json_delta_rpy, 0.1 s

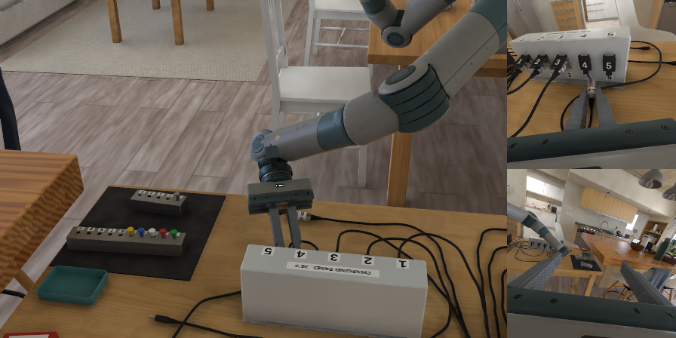R 567 -104 377, 32 95 -7, 94 -31 14, 128. L 500 708 30, -29 85 -45, 95 32 0, 17. Camera 371 1614 761, 18 -85 -50, -98 -19 -3

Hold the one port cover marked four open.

{"left": {"position": {"x": -0.6, "y": 3.2, "z": -0.5}, "grip": 0.00}}
